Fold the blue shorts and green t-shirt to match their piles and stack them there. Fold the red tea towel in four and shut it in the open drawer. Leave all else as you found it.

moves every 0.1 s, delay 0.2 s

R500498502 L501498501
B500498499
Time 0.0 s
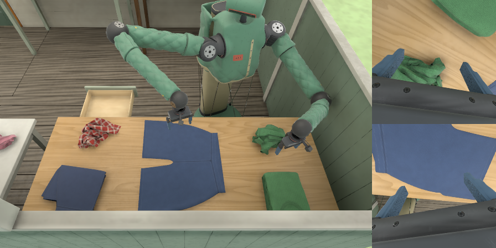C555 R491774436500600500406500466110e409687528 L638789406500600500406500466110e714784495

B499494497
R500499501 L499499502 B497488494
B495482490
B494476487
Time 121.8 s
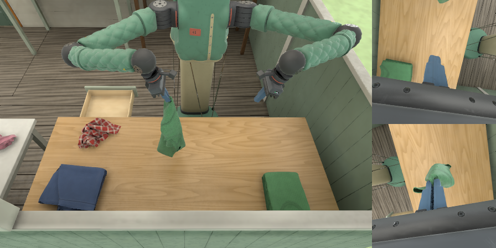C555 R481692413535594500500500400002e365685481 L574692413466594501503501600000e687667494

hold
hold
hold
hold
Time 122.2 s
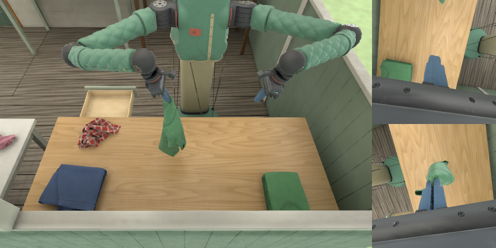C555 R481692413535594500500500400002e365685481 L574692413466594501503501600000e687667494

hold
hold
hold
hold
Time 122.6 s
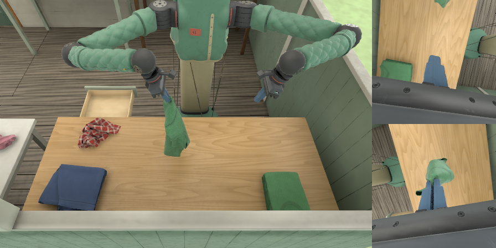C555 R481692413535594500500500400002e365685481 L574692413466594501503501600000e687667494

hold
hold
hold
hold
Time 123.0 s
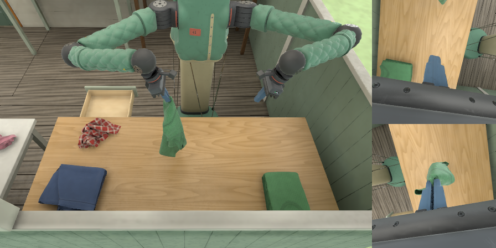C555 R481692413535594500500500400002e365685481 L574692413466594501503501600000e687667494

hold
hold
hold
hold
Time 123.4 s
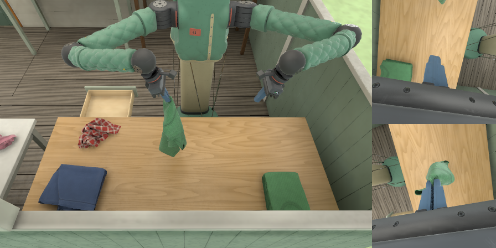C555 R481692413535594500500500400002e365685481 L574692413466594501503501600000e687667494

hold
hold
hold
hold
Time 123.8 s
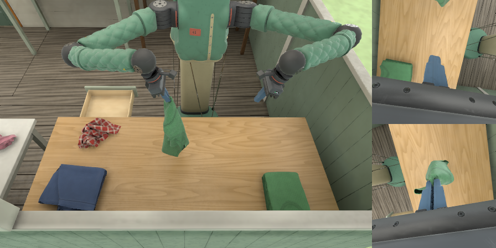C555 R481692413535594500500500400002e365685481 L574692413466594501503501600000e687667494

hold
hold
hold
hold
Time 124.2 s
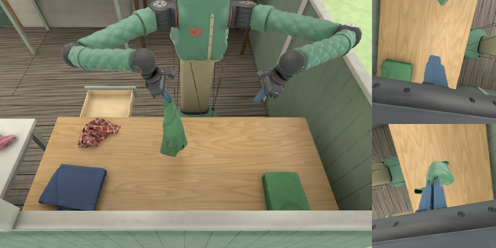C555 R481692413535594500500500400002e365685481 L574692413466594501503501600000e687667494

hold
hold
hold
hold
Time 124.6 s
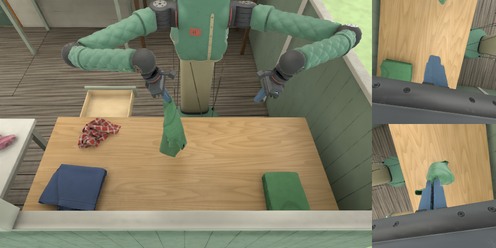C555 R481692413535594500500500400002e365685481 L574692413466594501503501600000e687667494

hold
hold
hold
hold
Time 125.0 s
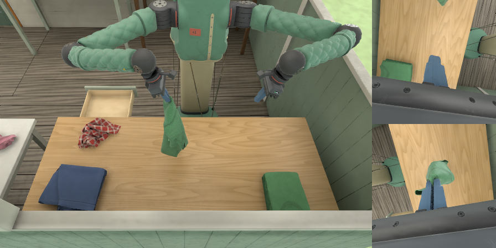C555 R481692413535594500500500400002e365685481 L574692413466594501503501600000e687667494

hold
hold
hold
hold
